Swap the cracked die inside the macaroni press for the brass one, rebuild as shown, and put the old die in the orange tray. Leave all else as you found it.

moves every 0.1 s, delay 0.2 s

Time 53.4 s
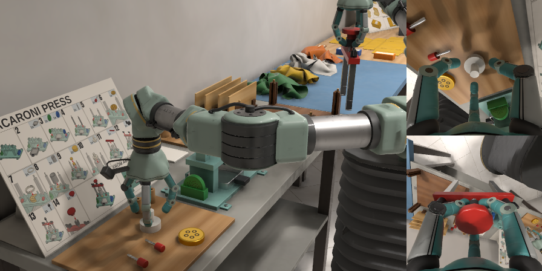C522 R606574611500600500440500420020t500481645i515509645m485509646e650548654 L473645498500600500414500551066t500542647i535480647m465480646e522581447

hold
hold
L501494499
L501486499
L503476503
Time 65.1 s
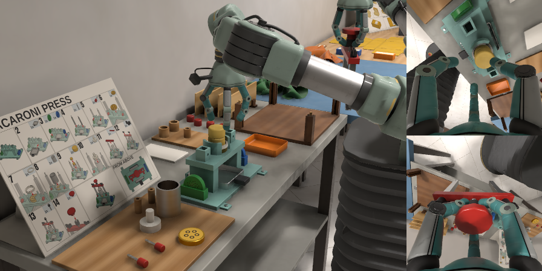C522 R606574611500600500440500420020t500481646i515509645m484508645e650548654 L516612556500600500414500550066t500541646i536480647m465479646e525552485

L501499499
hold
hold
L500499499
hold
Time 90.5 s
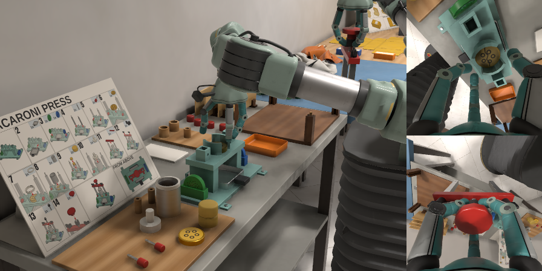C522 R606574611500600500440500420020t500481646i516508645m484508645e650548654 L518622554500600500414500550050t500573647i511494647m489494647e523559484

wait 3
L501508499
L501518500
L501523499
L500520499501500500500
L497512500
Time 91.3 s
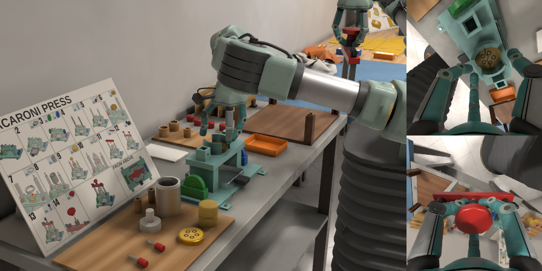C522 R606574611500600500440500420020t500481646i516508645m484508645e650548654 L518625555500600500414500550049t500573647i510494647m490494647e522561484

L495505502
L495500502
hold
hold
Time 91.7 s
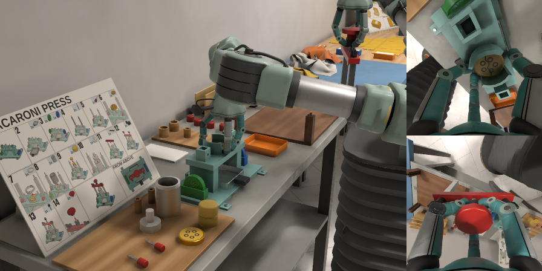C522 R606574611500600500440500420020t500481646i516508645m484508645e650548654 L517630555500600500413500550049t500573647i510494647m490494647e522566485

hold
Li499502500m500502499
hold
Lt500481500i499503499m499503499
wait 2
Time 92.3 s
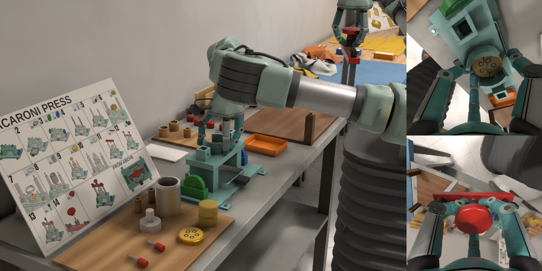C522 R606574611500600500440500420020t500481646i516508645m484508645e650548654 L516630556500600500414500550048t500573647i510494647m490494646e522566485

Lt500490499m500502499
Lt500486499m501502500
Lt500481498i500504499m502503500
hold
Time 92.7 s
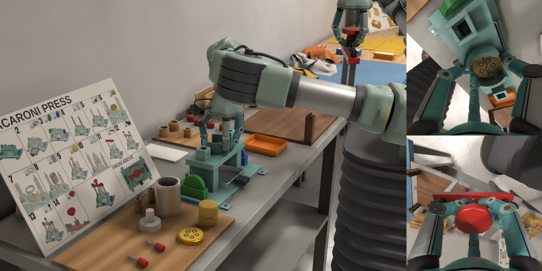C522 R606574611500600500440500420020t500481646i516508645m484508645e650548654 L516631556500600500414500550040t500559646i510493647m489494646e522566485

hold
L501499498t500496501i499505499m501504498
Lt500495502i499508498m501507497
Lt500493502i498511497m501509496
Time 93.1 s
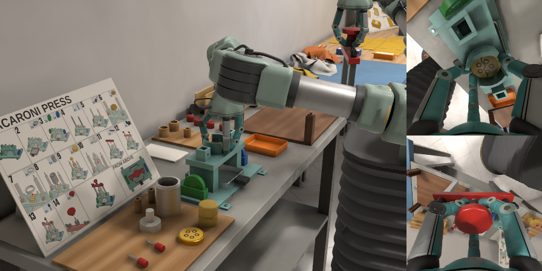C522 R606574611500600500440500420020t500481646i516508645m484508645e650548654 L516630556500600500414500550040t500556646i511491647m490491648e522566485

Lt500489502i498512496m501511496
Rt501537474i462472459m537475463 Lt500484501i497512496m501510497
Lt500479499i496512496m502509498
L500495499e501496503
L500490499
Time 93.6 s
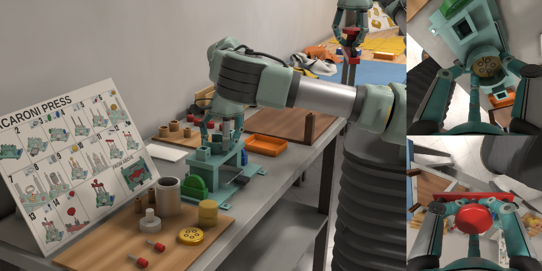C522 R606574611500600500440500420020t500481646i516508645m484508645e650548654 L516630556500600500414500550040t500559648i511494647m489495646e522566485

L501484499t500493498i498500499m502499500
L501480499t500490497i497500498m504498500
L501478499t500487495i497502497m505499499
L501479499t500485496i496506496m505503498
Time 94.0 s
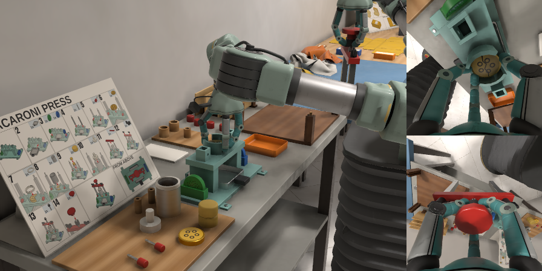C522 R606574611500600500440500420020t500481646i516508645m484508645e650548654 L516628556500600500414500550040t500558647i511493648m489494647e522563485

L503479501t500485498i496510495m505508496
L507479506t500496502i499504499m500505498
L511481513500501500500t500508504i502499502m498501500
L516487520500502500500t500511503i502496503m497498501
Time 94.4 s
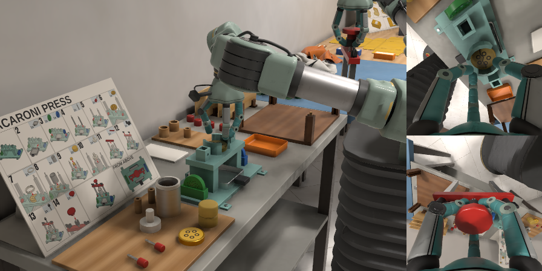C522 R606574611500600500440500420020t500481646i516508645m484508645e650548654 L516621556500600500414500550025t500543643i508496644m493494646e523559485

L520495526501503500500t500509501
L524502531501504501500
L527508535501504501500t500502500m499499501
L530512538501504501500
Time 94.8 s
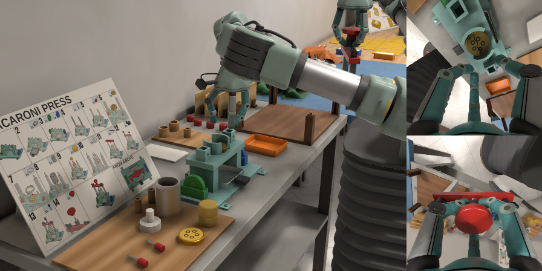C522 R606574611500600500440500420020t500481646i516508645m484508645e650548654 L521616563500600500415500552033t500552646i510495646m491495646e526556492

L530515539502504500500
L529516538502504500500e514514538
L527517536502504500500e516513539
L527519535502504501500
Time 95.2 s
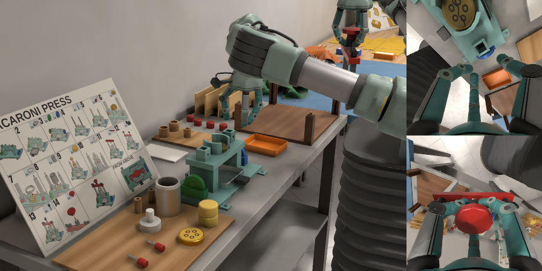C522 R606574611500600500440500420020t500481646i516508645m484508645e650548654 L531620577500600501417499556036t500554646i510494647m490494647e529558505

L528521536502504501500
L529523538502504501500
L530526540501505500500
L530529539501505500500
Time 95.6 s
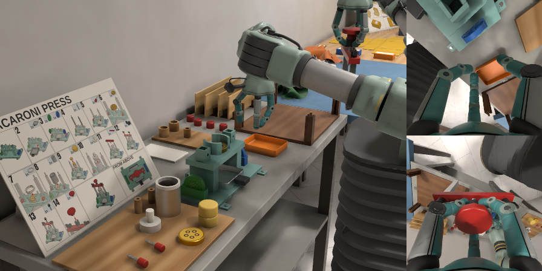C522 R606574611500600500440500420020t500481646i516508645m484508645e649548654 L541628591499600503420498561036t500554646i510494647m490494647e535563519

L527530534502504501500
L521528527502503501500
L513521516
L507510507
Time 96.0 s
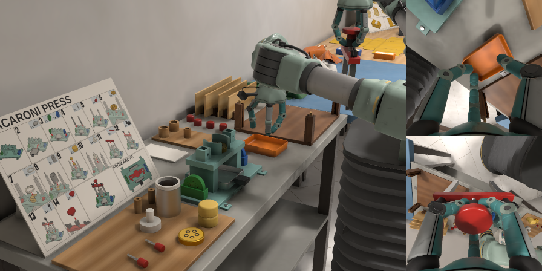C522 R606574611500600500440500420020t500481646i516508645m484508645e649548654 L552639606500600504424497565036t500554646i510494647m490494647e545573533

hold
hold
hold
hold
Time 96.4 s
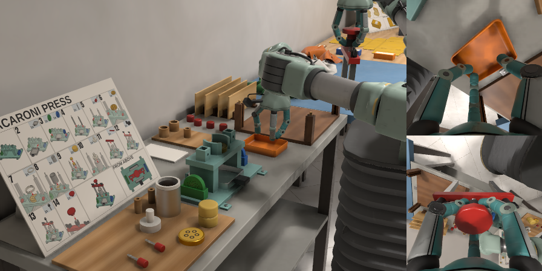C522 R606574611500600500440500420020t500481646i516508645m484508645e649548654 L555644611499600505425496566036t500554646i510494647m490494647e549578537

hold
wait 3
L500489498
L500479496
L496473491500499500500
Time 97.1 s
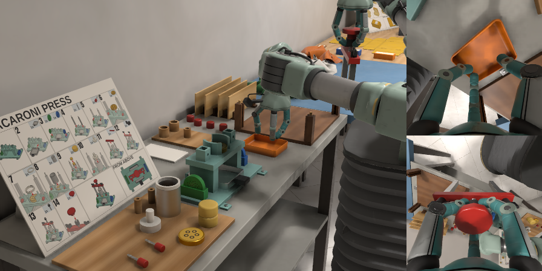C522 R606574611500600500440500420020t500481646i516508645m484508645e649548654 L555644611499600505425496566036t500554646i510494647m490494647e549578537

L490473482e489481487
L482473471499497500500e482477477
L475473461499496499500
L472474455499495499500
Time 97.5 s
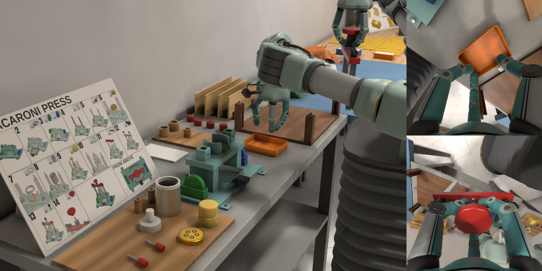C522 R606574611500600500440500420020t500481646i516508645m484508645e649548654 L553635607499600505424496565036t500554646i510494647m490494647e547572535

L470476453499495499500
L472478454499496500500
L472480456498496500500
L473483456498496499500
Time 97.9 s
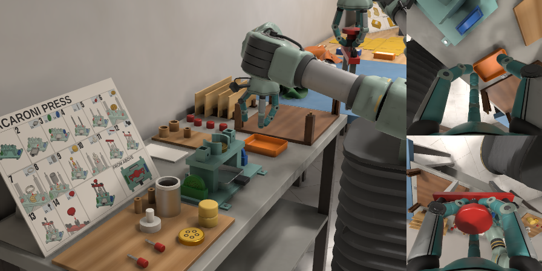C522 R606574611500600500440500420020t500481646i516508645m484508645e649548654 L542627592499600504421497561036t500554646i510494647m490494647e537564521

L471484454498495499500
L470486451499495499500e485490458
L469487450499495500500
L470491452499495500500
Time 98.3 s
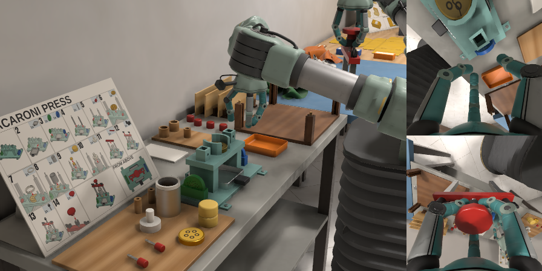C522 R606574611500600500440500420020t500481646i516508645m484508645e649548654 L531621576500600502417499556036t500554646i510494647m490494647e529559505

L472497456498496500500
L479505466498497499500
L486510476
L493509487
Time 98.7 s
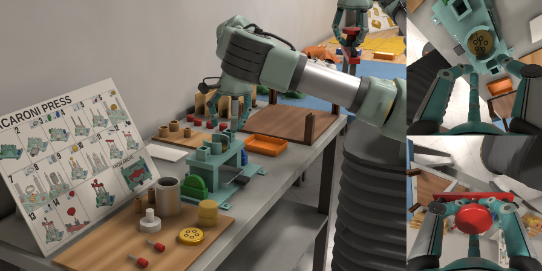C522 R606573611500600500440500420020t500481646i516508645m484508645e650548654 L520619559500600501414499551036t500554646i510494647m490494647e525557489

hold
hold
hold
Rt501537473 Lt500511500
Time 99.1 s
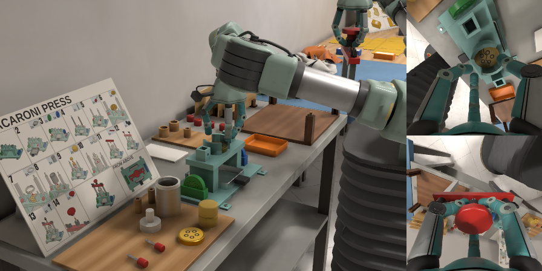C522 R606574611500600500440500420020t500481646i516508645m484508645e650548654 L518622555501600500414501551036t500554646i510494647m490494647e523559484

Lt500514500
Lt500514500
Lt500510500
Lt500506500
hold
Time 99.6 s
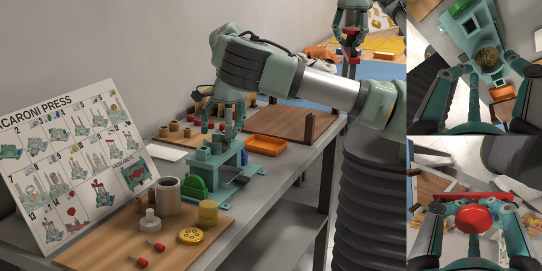C522 R606574611500600500440500420020t500481646i516508645m484508645e650548654 L518622555501600500414501551045t500569647i510494647m490494647e523559484

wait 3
L501509498
L502519498500499501500
L502524498
L501521499
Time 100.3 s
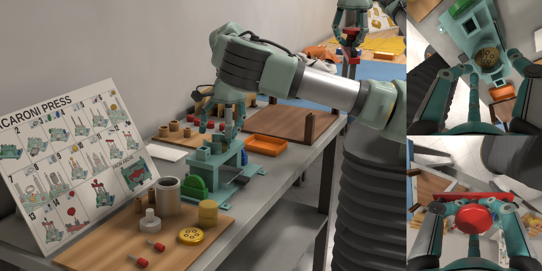C522 R606574611500600500440500420020t500481646i516508645m484508645e650548654 L518622555500600500414500551048t500573647i510494647m490494647e523560484

L497512501
L495505502
hold
L498499500
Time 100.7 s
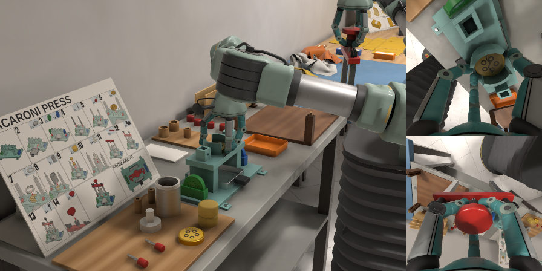C522 R606574611500600500440500420020t500481646i516508645m484508645e650548654 L517631555500600500413500550048t500573647i510494647m490494647e522565484

Lm499501500
Li501501500
Lm498502500
Lt500490501
Lt500481500i502502500m498503500
hold
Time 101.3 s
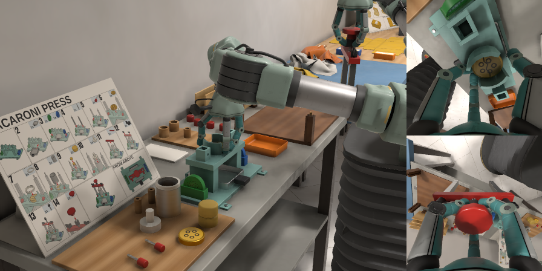C522 R606574611500600500440500420020t500481646i516508645m484508645e650548654 L516631556500600500413500550049t500573647i510494647m490494647e522565485

hold
Lt500489499i500502500m499502500
Lt500484499m500503500
Lt500480498i499502500m501503500
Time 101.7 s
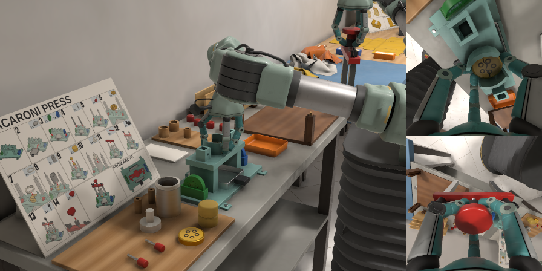C522 R606574611500600500440500420020t500481646i516508645m484508645e650548654 L516631556500600500413500550041t500560646i511494647m489494647e522565485

hold
hold
Lt500498501m501504498
Lt500497502i498507497m502507497
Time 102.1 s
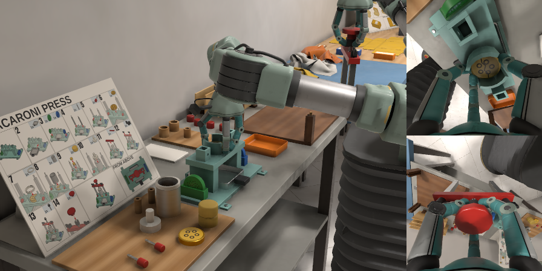C522 R606574611500600500440500420020t500481646i516508645m484508645e650548654 L516630556500600500413500550040t500556646i511491648m489491648e522565485

Lt500495502i497509496m502510496
Lt500491502i497510495m503511496
Lt500486501i496510496m503511496
Lt500481499m504510496
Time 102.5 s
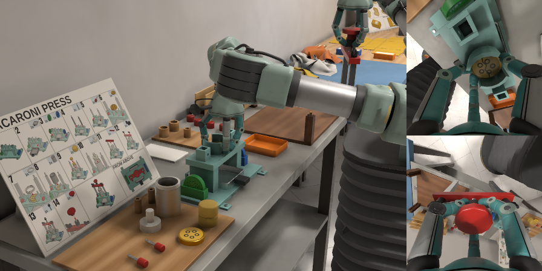C522 R606574611500600500440500420020t500481646i516508645m484508645e650548654 L516631556500600500413500550040t500559647i511494647m489493647e522565485

hold
L500496498
L501490498t500492498i499499500m502499500
L501484498t500488497i499498501m503499501
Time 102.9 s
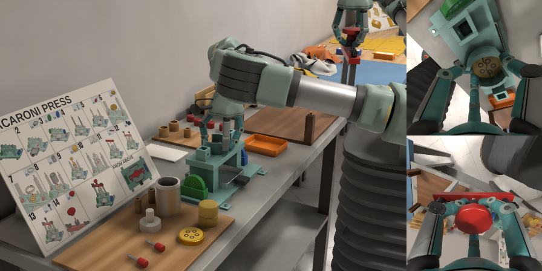C522 R606574611500600500440500420020t500481646i516508645m484508645e650548654 L516631556499600500413500550039t500559647i511495646m489494646e522565485

L501480499t500485496m504500500
L501479499t500484497i498503500m505505499
L502481498t500488499i499504499m502505498
L502481500t500504502i500502499m499502499
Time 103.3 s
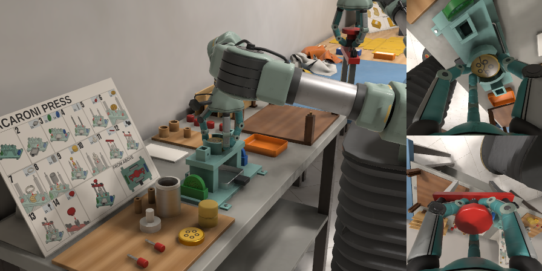C522 R606574611500600500440500420020t500481646i516508645m484508645e650548654 L516627556500600500413500550037t500552645i510492648m490491648e522563485

L504481504t500511503
L506484508t500511503m498498501
L508493511m498499500
L507501509t500503500m499499500
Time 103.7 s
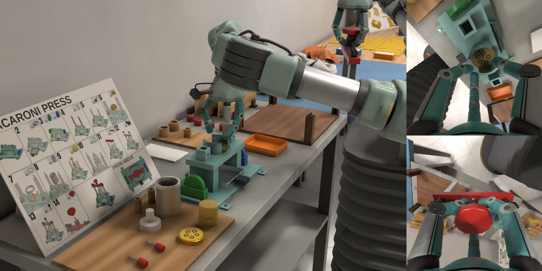C522 R606574611500600500440500420020t500481646i516508645m484508645e650548654 L516620556500600500413500550029t500548645i509495646m492495646e524558486

hold
hold
hold
L500497492
